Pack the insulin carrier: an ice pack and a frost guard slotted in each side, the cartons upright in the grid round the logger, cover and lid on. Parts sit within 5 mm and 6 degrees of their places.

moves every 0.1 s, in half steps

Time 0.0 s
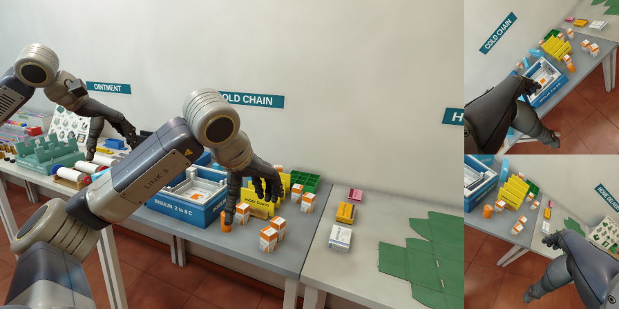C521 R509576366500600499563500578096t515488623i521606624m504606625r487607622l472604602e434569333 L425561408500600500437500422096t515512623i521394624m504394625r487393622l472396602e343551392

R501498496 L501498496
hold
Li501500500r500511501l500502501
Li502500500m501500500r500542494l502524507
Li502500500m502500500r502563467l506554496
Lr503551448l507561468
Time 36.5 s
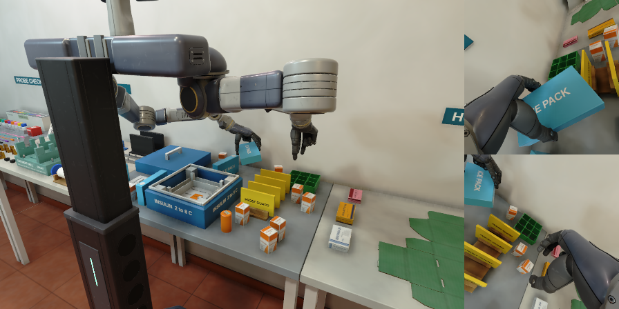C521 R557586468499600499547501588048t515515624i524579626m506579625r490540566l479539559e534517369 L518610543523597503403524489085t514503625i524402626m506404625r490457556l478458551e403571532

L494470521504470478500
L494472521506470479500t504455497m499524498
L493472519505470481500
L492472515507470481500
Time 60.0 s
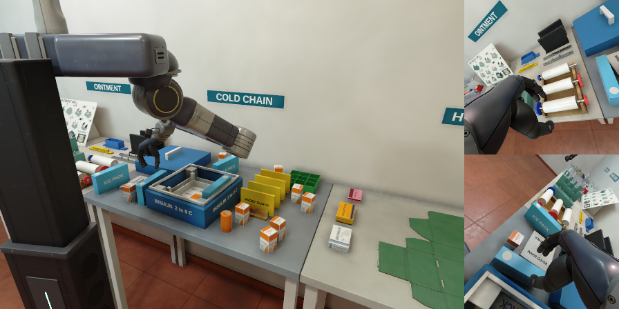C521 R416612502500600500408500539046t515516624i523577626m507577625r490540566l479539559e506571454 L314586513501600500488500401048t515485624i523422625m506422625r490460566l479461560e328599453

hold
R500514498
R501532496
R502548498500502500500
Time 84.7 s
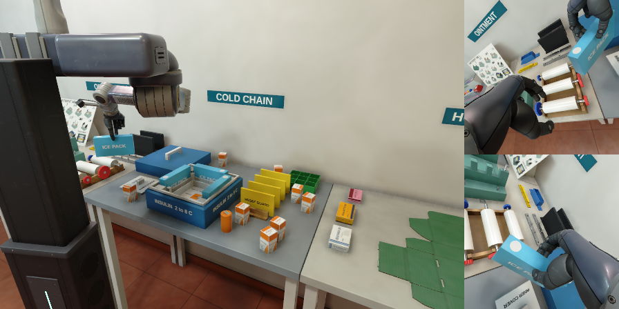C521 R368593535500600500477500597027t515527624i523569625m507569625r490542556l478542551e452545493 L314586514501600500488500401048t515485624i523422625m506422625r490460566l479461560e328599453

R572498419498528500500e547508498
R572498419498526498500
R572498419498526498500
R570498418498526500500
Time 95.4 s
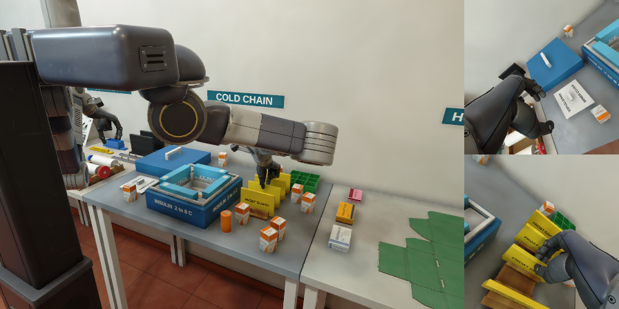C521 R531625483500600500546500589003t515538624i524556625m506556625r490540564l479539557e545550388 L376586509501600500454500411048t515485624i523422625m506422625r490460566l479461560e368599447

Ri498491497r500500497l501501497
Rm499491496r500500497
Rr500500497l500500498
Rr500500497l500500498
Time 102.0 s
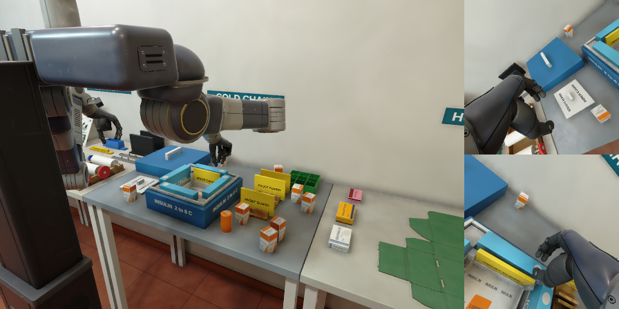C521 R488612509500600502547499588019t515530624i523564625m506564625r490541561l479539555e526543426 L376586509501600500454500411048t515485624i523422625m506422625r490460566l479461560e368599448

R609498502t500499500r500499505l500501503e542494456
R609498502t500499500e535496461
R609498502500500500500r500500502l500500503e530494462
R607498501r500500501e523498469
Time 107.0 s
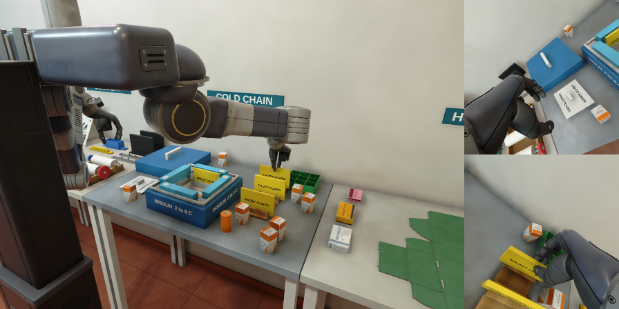C521 R546617511501600500546500589003t515535624i524552625m506554624r490543556l478542551e537546411 L376586509501600500454500411048t515485624i523422625m506422625r490460566l479461560e368599447

R475412494500490502500e516458490
R457408493500482502500e514458488
R440422492500474500500e512464490
R427442490500468500500e507476495
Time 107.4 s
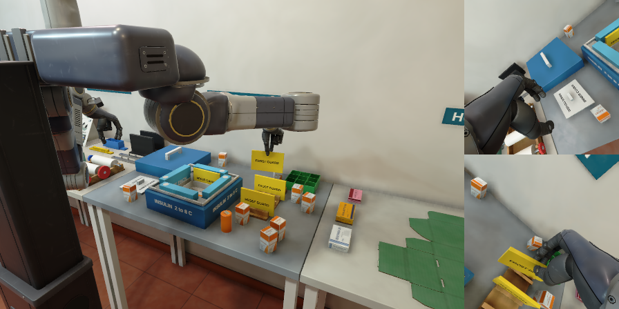C521 R535600510500600500531500595003t515535624i524552625m506554624r490543556l478542551e541537408 L376586509501600500454500411048t515485624i523422625m506422625r490460566l479461560e368599447

R418464491498464500500e503486494
R416482490500462500500e500494500
R417494488500464502500
R419496489500464502500
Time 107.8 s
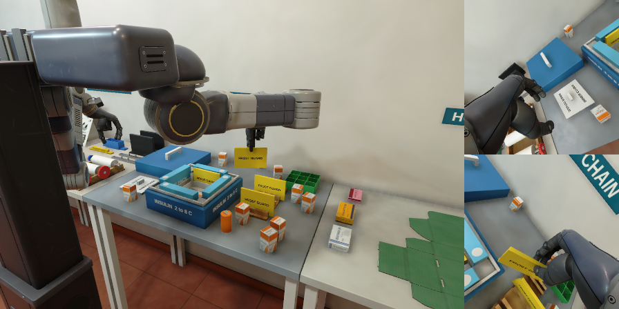C521 R517596508500600500504500600003t515535624i524552625m506554624r490543556l478542551e541535407 L376586509501600500454500411048t515485624i523422625m506422625r490460566l479461560e368599448

R419498489500464500500
R419500489500464500500
R416500490500464500500e489506518
R416500490500464500500e486504522
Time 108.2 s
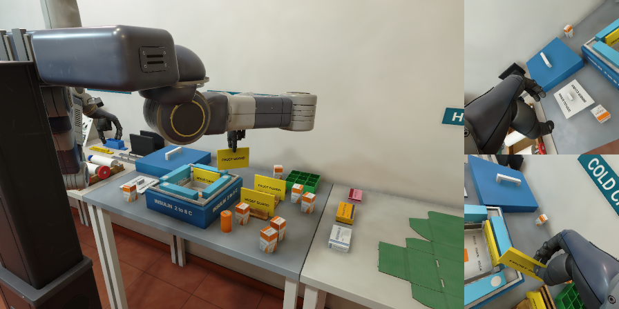C521 R499596507501600500476500597003t515535624i524552625m506554624r490543556l478542551e539537410 L376586509501600500454500411048t515485624i523422625m506422625r490460566l479461560e368599448

R419498489500464500500e484506526
R419498489500464502500
R419498489500464502500
R419498489500464500500t503518493
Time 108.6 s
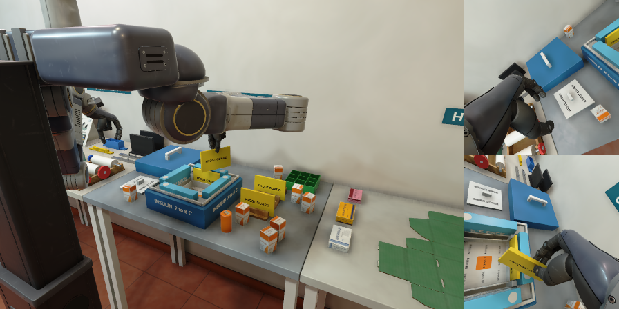C521 R481596505500600500450501587003t515535624i524552625m506554624r490543556l478542551e536539416 L376586509501600500454500411048t515485624i523422625m506422625r490460566l479461560e368599447

R419498489500464500500e474508532
R419500489500464502500e470510536
R418498491500464500500e468512533
R419498489500466500500e464510537
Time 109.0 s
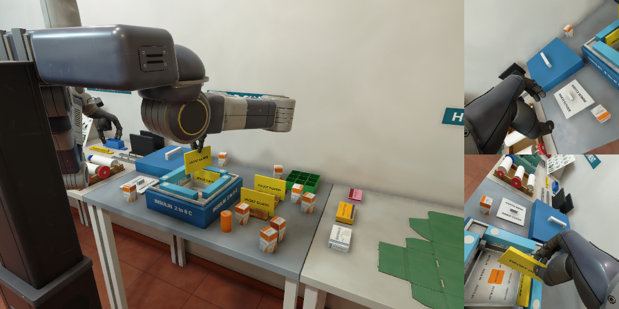C521 R463596503501600500428501570003t515535623i524552625m506554624r490543556l478542551e529541423 L376586509501600500454500411048t515485624i523422625m506422625r490460566l479461560e368599448

R421500489500466500500e462512534
R425500490502468502500e460510536
R439502490500474502500
R459506493500480500500
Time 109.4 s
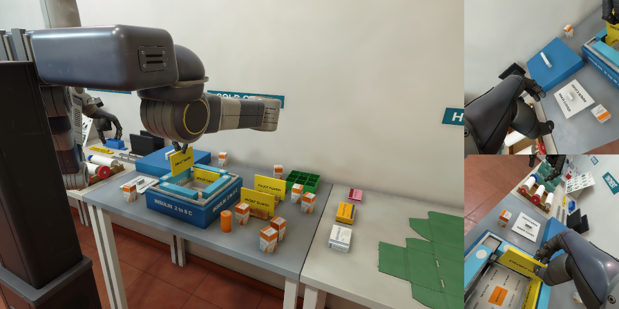C521 R448597502500600499415501552003t515535623i524552625m506554625r490543556l478542551e521543430 L376586510501600500454500411048t515485624i523422625m506422625r490460566l479461560e368599448

R479506494502488500500
R493502495
Rt503517494i497489495m499493496
hold
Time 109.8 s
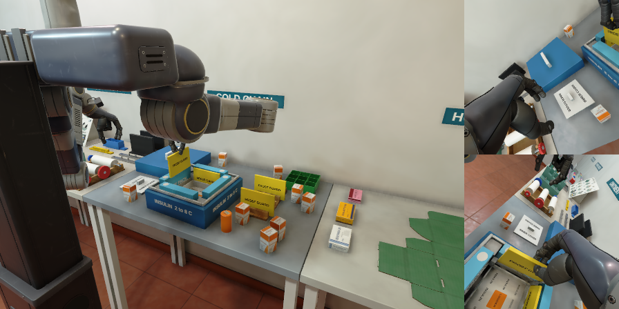C521 R446597501500600500413500549003t515535623i524552625m506554624r490543556l478542551e519544431 L376586509501600500454500411048t515485624i523422625m506422625r490460566l479461560e368599448

hold
hold
hold
R502500498
hold
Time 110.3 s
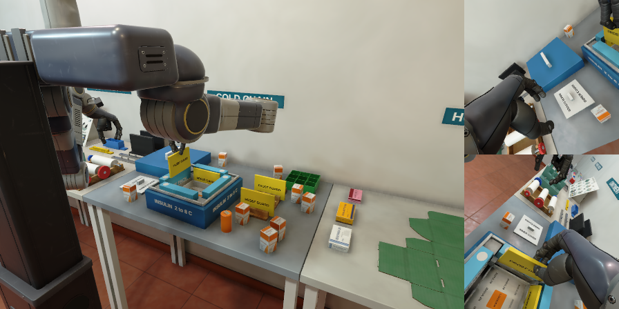C521 R446598502500600500413500549003t515535624i524552625m505554624r490543556l478542551e519544431 L376586509501600500454500411048t515485624i523422625m506422625r490460566l479461560e368599448

hold
hold
R502510500495502503500
R503524505491504507500
R503528507486502510500
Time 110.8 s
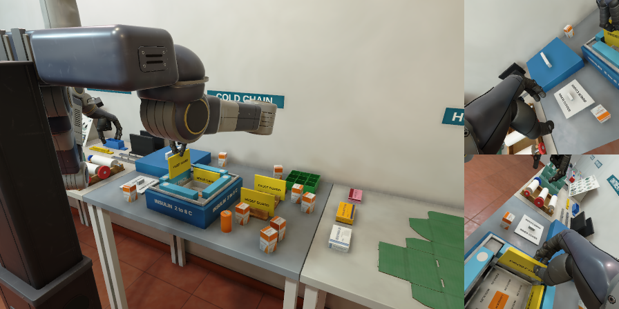C521 R446600502498600497414500551003t515535624i524552625m505554624r490543556l478542551e518546432 L376586509501600500454500411048t515485624i523422625m506422625r490460566l479461560e368599448

R503526505486502510500
R504526501491500507500
R504524499
R506514501500500500500
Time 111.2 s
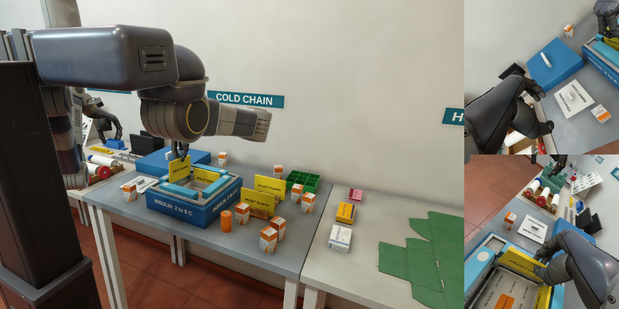C521 R447606503492599489414499551003t515535624i524552625m505554624r490543556l478542551e515551432 L376586510501600500454500411048t515485624i523422625m506422625r490460566l479461560e368599448

R507506505
R504508501502500498500
R499516492507500495500e505500497
R496522485513500492500e514500490
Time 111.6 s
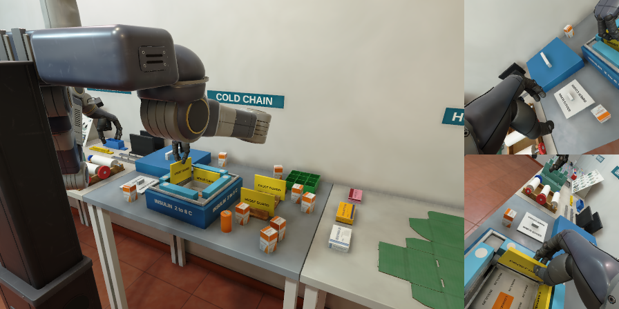C521 R447609504494599491414499551003t515535624i524552625m505554624r490543556l478542551e515552432 L376586510501600500454500411048t515485624i523422625m506422625r490460566l479461560e368599447

R493524481515500492500e514504488
R490518486511500496500
R492510497
R496510499
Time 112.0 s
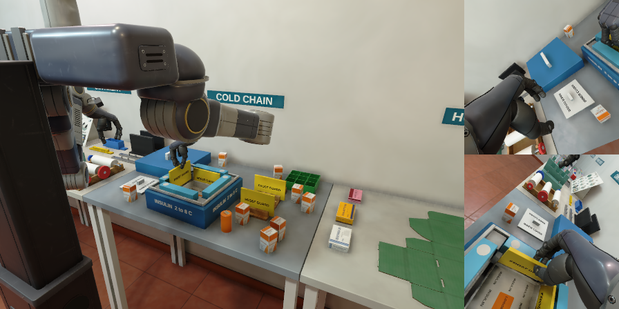C521 R446613502498600499414499551003t515535624i524552625m505554624r490543556l478542551e517553430 L376586509501600500454500411048t515485624i523422625m506422625r490460566l479461560e368599447

R498512498
R501512496
R503512496
R503512494
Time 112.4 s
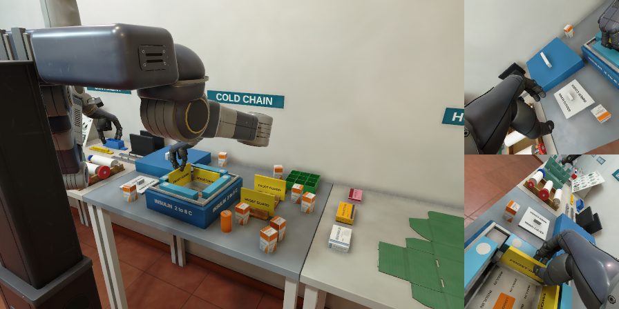C521 R446616502498600499414499551003t515535624i524552625m505554624r490543556l478542551e516554430 L376586510501600500454500411048t515485624i523422625m506422625r490460566l479461560e368599447

R503508496
hold
Ri496488495
hold
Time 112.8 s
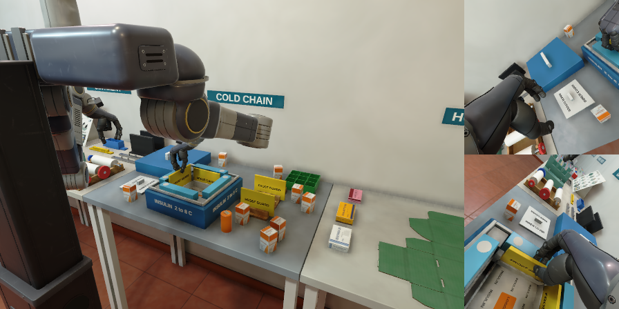C521 R446618502498600499414499551003t515535624i524552625m505554624r490543556l478542551e516555430 L376586509501600500454500411048t515485624i523422625m506422625r490460566l479461560e368599447

hold
R501500496t501509497i499494497m500496498
R501502496t501500500i501500500m500499500
R500502498t500499500i501502500m500502500
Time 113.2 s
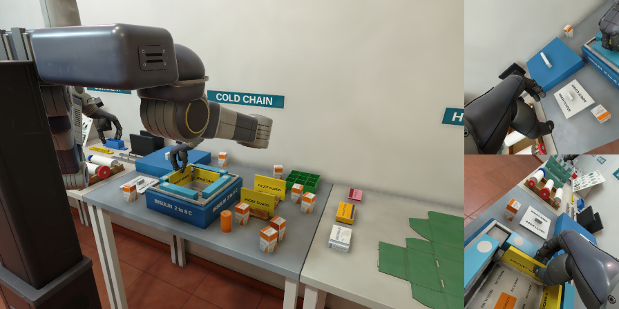C521 R446618502498600499414499551004t515534624i524553625m505554624r490543556l478542551e516555430 L376586509501600500454500411048t515485624i523422625m506422625r490460566l479461560e368599447

R500498498t500498500i500503500m500503500
R505484495500504500500t500497500i500504500m500504500
R511470492500508500500t500494500i500510500m500507500r500499502l500499501
R531468485500516500500t500496500m500507501r501497503l501497503
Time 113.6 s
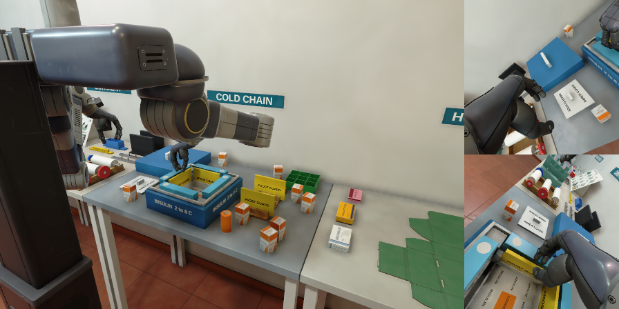C521 R447615502498600499415499553013t515530624i524558625m505558624r490543556l478541551e518554429 L376586510501600500454500411048t515485624i523422625m506422625r490460566l479461560e368599447

R549476475500524500500t500499500i500506500m501505501r500498506l501498505e547476471
R559486471500532500500m501503501r500499504
R562496470500534500500l500500502
R562498470500534500500r500500502l500500502
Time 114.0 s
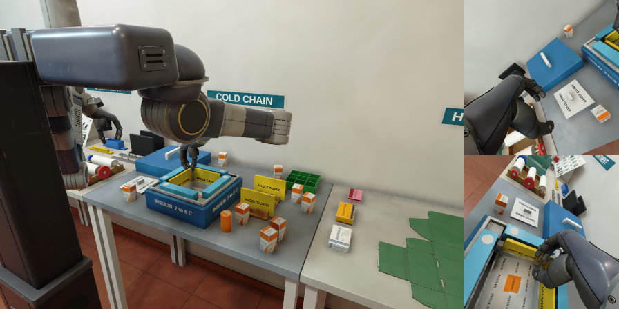C521 R459612496498600500429499571020t515529624i524564625m506564625r490541561l479539556e529550421 L376586509501600500454500411048t515485624i523422625m506422625r490460566l479461560e368599447

R564500470500536498500r500500502e542484454
R564498470500536498500r500500502e538484453
R562498470498536500500r500500502l501500502e532490454
R561500471498536500500r500500502e528498452
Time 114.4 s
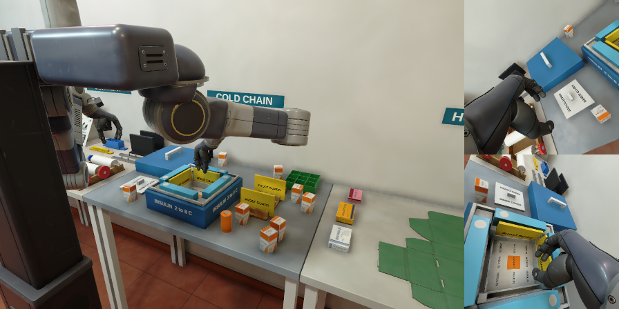C521 R473612490498600500451499587020t515529624i524564625m506564625r490541564l478539558e538547410 L376586509501600500454500411048t515485624i523422625m506422625r490460566l479461560e368599447

R563500472500534500500i500501500m500501500r500500502e524504451
R564500470500534500500l500500501e522506449
R564500470498536500500e518506452
R561498471498536498500e516508452
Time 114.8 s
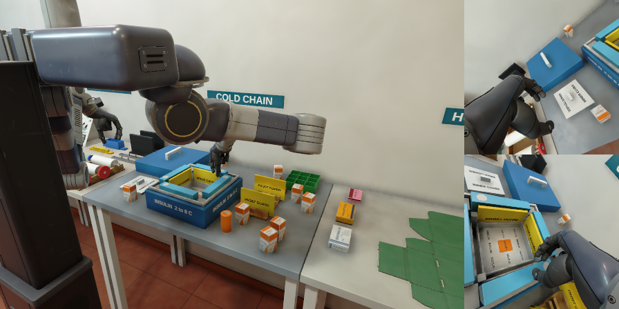C521 R487612484498600500476499597021t515529624i524565625m506565625r490541566l479539559e543548398 L376586509501600500454500411048t515485624i523422625m506422625r490460566l479461560e368599447

R561498471500534498500e512510453
R562500470500534500500e510510453
R564500470498536500500e507512455
R563500472498536498500e507508459
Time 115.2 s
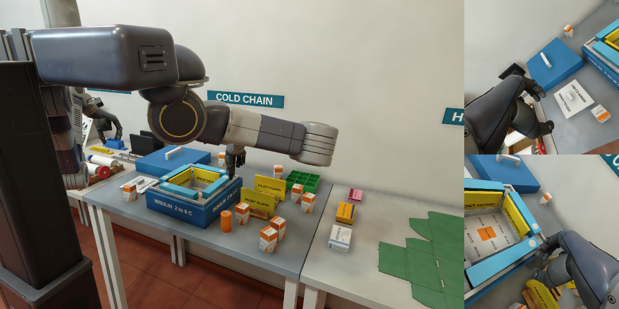C521 R501612478499600500503500600021t515529624i524565625m506565625r490541566l479539559e545551387 L376586509501600500454500411048t515485624i523422625m506422625r490460566l479461560e368599447

R561500471500534498500t500499500
R561500471500534500500
R561498471498536500500
R557498473498534500500e501504470
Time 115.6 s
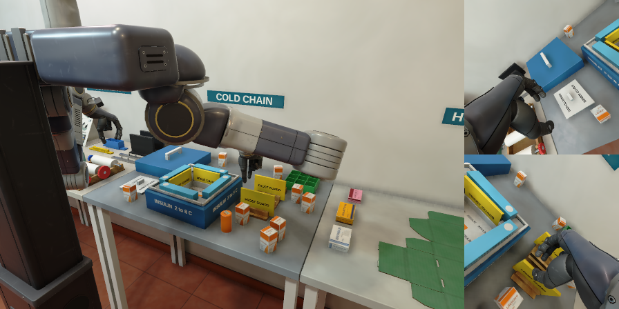C521 R515612472499600500530500595022t515528624i524565625m506565625r490541566l479539559e546553377 L376586509501600500454500411048t515485624i523422625m506422625r490460566l479461560e368599447

R553500476500530500500e500502474
R540506480500522498500
R525510486500514498500
R511506494
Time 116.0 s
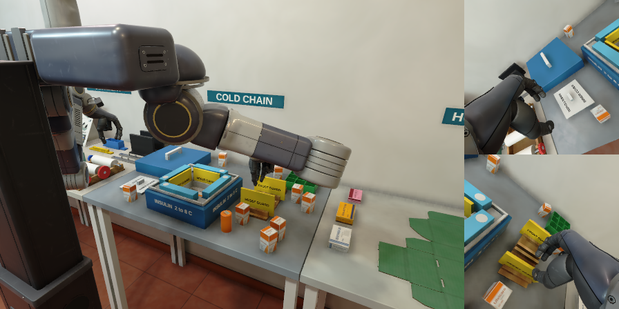C521 R524613468500600500546500589022t515528624i524565625m506565625r490541566l479539559e545554372 L376586509501600500454500411048t515485624i523422625m506422625r490460566l479461560e368599447

hold
hold
hold
hold
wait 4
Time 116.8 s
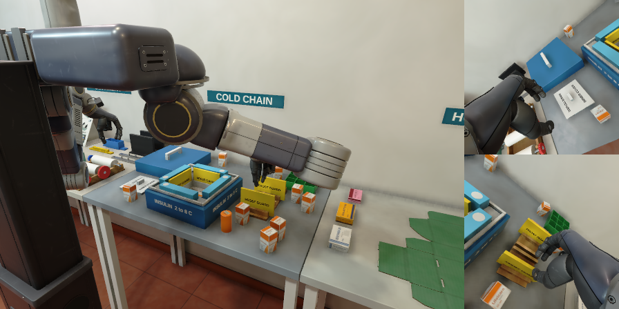C521 R524613468500600500546500589022t515528624i524565625m506565625r490541566l479539559e545555372 L376586509501600500454500411048t515485624i523422625m506422625r490460566l479461560e368599447

R496512499
R496524499500502500500
R498536500
R498542500t500503500i500496500m500496500
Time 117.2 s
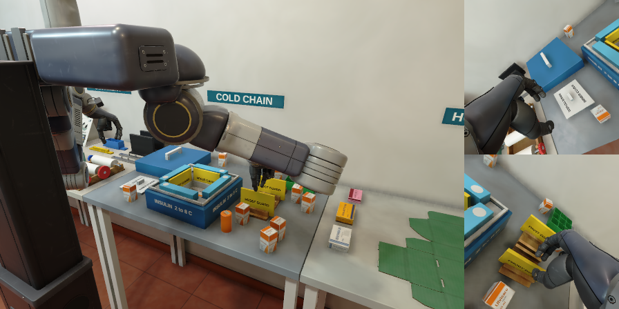C521 R524620468500600500547500588022t515528624i524565625m506565625r490541566l479539559e544558373 L376586509501600500454500411048t515485624i523422625m506422625r490460566l479461560e368599447

R498538500t500504500i500495500m500495500e493516505
R498528498
R498514498500500500500t500499500i499499500m500499500
R498504498t500505499i499497499m500497499r500500499l500500499
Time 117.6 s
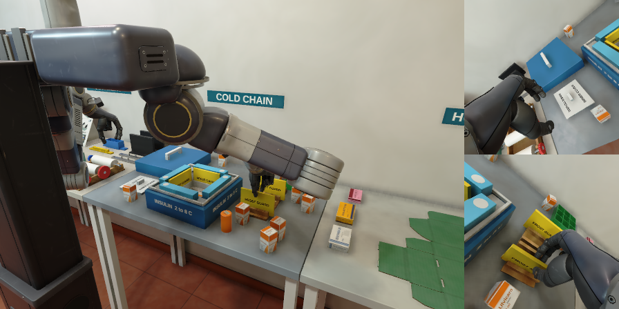C521 R524625468500600500547500588014t515531624i524560625m506561625r490541566l479539559e543561373 L376586509501600500454500411048t515485624i523422625m506422625r490460566l479461560e368599447

Rt500501500i499500500m500499500r500500501l501500500
Rt500502499i500498499m500498499r500499500
Rt501507498i500495499m500496498r500500498l500501498
Rt500502501i501497501m500496501r500500501l500500501
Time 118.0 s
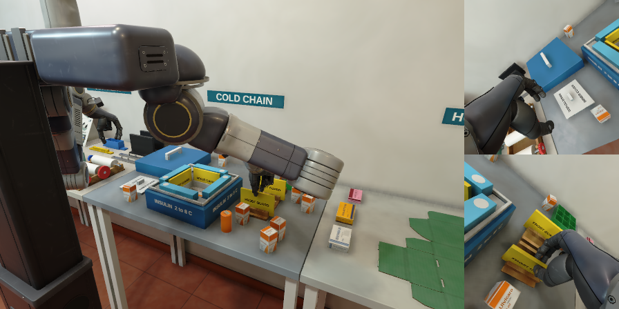C521 R523625468500600500547500588006t516536623i523557624m506557624r490540565l479539558e543561373 L376586509501600500454500411048t515485624i523422625m506422625r490460566l479461560e368599447

Ri500498501m500497501r500500501l500500501
Rt500499500i500501500m500501500r500500501
Rt501509497i499497498m500498498r500500498l500500498
Rt502516493i499494497m499495496r500500497l501500497
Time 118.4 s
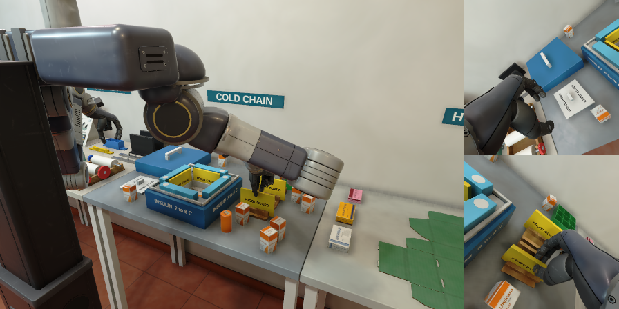C521 R523625468500600500547500588005t516537623i523556625m506557625r490540565l479539559e543561373 L376586509501600500454500411048t515485624i523422625m506422625r490460566l479461560e368599447

Ri499493497m499493496r500500497
Rt501515494i498491497m499491496r500500497l501501497
Rt501514495r500500497
Rm500492497r500500497l500500498
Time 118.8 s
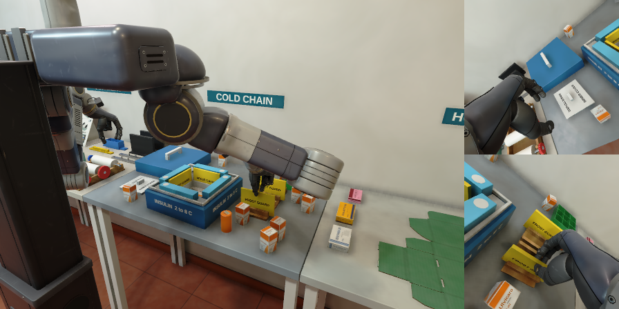C521 R523625468500600500547500588003t515537623i523555625m506555624r490540561l479540555e543561373 L376586509501600500454500411048t515485624i523422625m506422625r490460566l479461560e368599447

Rt502515495r500500497l500500498
Ri499493497l500500498
R500496498t502516494r500501497l500501498
R498484498
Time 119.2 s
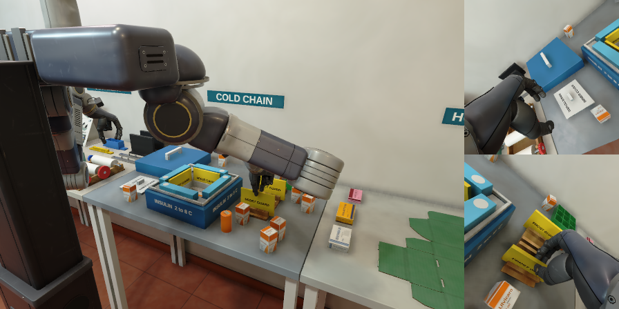C521 R524624468500600500547500588003t515537623i523555625m506556624r490541558l479540553e543561373 L376586509501600500454500411048t515485624i523422625m506422625r490460566l479461560e368599447

R498466498
R494442499r499501499l500501499
R486424500e514462516
R471414501e514458525
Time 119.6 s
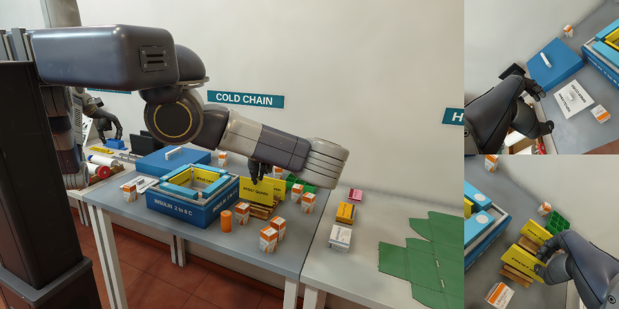C521 R522611468500600500547500588003t515538623i523556625m506556624r490542557l478541552e545555374 L376586509501600500454500411048t515485624i523422625m506422625r490460566l479461560e368599447

R457412503r500501499l500501499e511462534
R439422504e506470548
R424438504e498478564
R412456506498502500500e491488578
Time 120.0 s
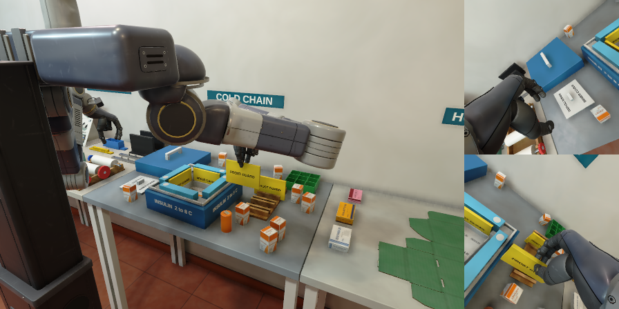C521 R507595470500600500548500588003t515538623i523556625m506556624r490542556l478542551e546549384 L376586509501600500454500411048t515485624i523422625m506422625r490460566l479461560e368599448

R406472507e482494588
R401486508e470498594
R399494508e463506593
R399498508502502500500e452508594
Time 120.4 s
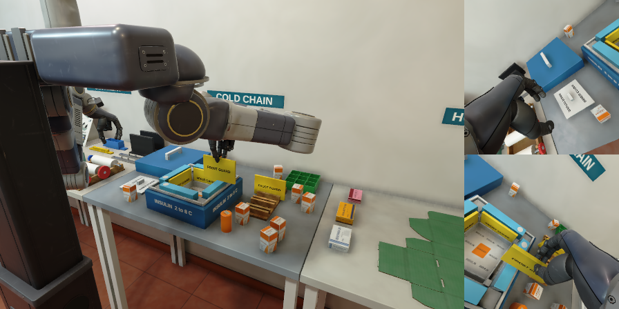C521 R486592472500600500548500588003t515538623i523556625m506556624r490542556l478542551e540548404 L376586509501600500454500411048t515485624i523422625m506422625r490460566l479461560e368599447

R400500506e445508590
R400500506e437508587
R401500508e428508581
R408508507500502502500e428508569
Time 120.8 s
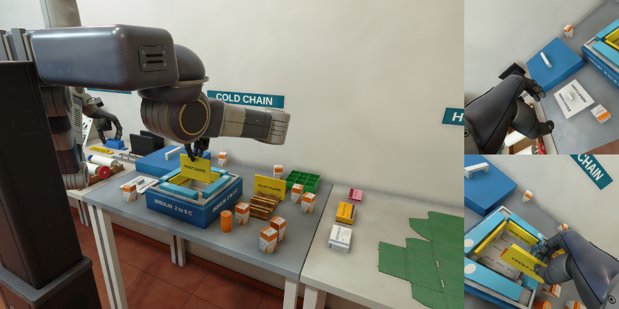C521 R464593474500600500549500587003t515538623i523556625m506556624r490542556l478542551e526550423 L376586509501600500454500411048t515485624i523422625m506422625r490460566l479461560e368599447

R420514505
R445520501
R470522499
R490514496
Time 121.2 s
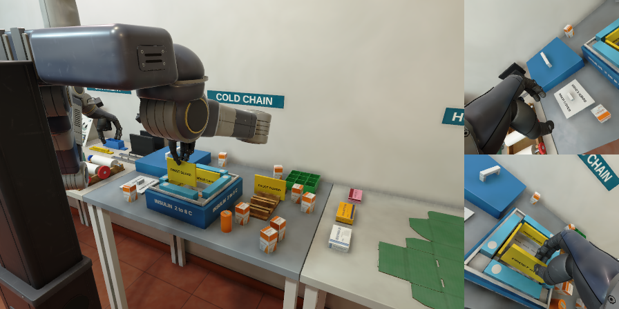C521 R453597475499600500550500587003t515538623i523556625m506556624r490542556l478542551e516553431 L376586510501600500454500411048t515485624i523422625m506422625r490460566l479461560e368599447

hold
R500500498500500500500
R500498498
R501500496
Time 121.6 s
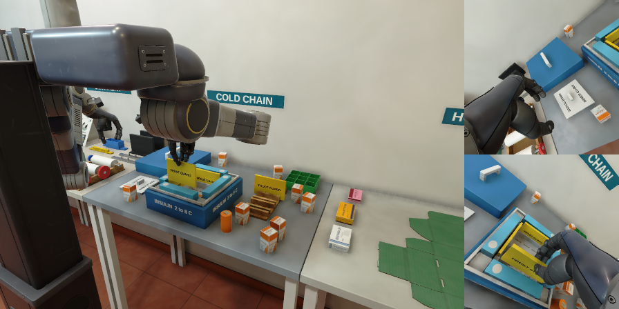C521 R453598475499600500550501587003t515538623i523556625m506556624r490542556l478542551e515553432 L376586509501600500454500411048t515485624i523422625m506422625r490460566l479461560e368599447

R505514495504496503500
R509528495507494505500
R511530496511496510500e529516470
R509526495510498512500
